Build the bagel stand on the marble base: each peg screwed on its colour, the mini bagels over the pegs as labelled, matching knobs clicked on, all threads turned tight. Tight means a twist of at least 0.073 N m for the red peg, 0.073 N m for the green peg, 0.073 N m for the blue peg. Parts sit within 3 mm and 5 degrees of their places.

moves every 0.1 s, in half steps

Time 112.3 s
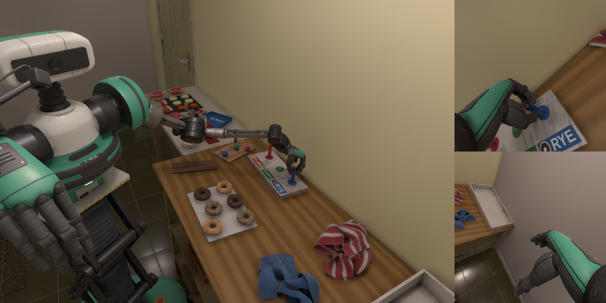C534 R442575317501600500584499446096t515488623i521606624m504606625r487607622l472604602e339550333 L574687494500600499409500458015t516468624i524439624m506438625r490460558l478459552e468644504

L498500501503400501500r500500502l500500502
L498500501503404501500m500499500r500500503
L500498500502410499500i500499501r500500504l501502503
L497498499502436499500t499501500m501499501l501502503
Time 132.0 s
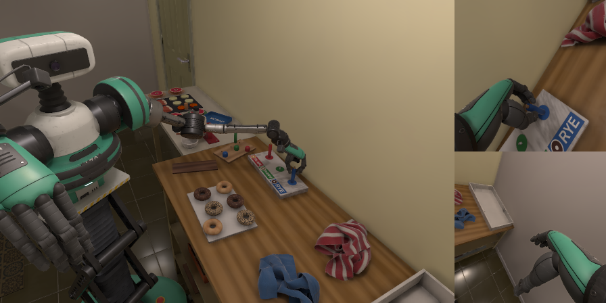C534 R442575317501600500584499446096t515488623i521606624m504606625r487607622l472604602e339551333 L574687494499600499400499494015t515468624i524437625m506439625r490459557l478459551e467642510

L500500500501398497500m500500499
L500500500501398497500
L498498501502400499500
L498498501502404499500m500501500
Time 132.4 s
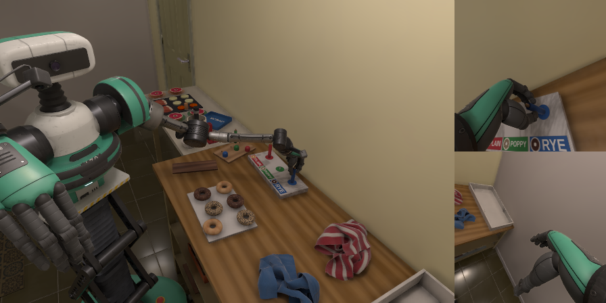C534 R442575317501600500584499446096t515488623i521606624m504606625r487607622l472604602e339550333 L574687494499600499429499429015t515468624i524438625m506438624r490459557l478459551e473643497

L500498500502408499500m500500501
L498498501504436499500
L498496501504470499500
hold
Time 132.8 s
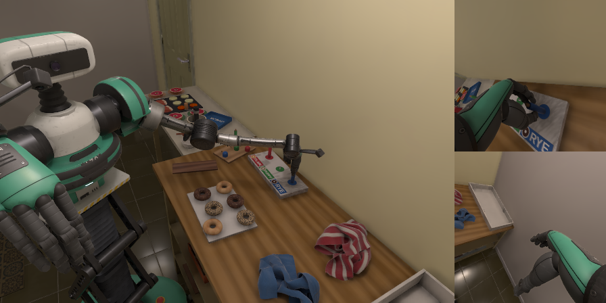C534 R442575317501600500584499446096t515488623i521606624m504606625r487607622l472604602e339550333 L574687494500600499467499406015t515468624i524438625m506438625r490459557l478459551e481635484

hold
hold
hold
Lt500497500i500502500m500504500r500501509l501502508
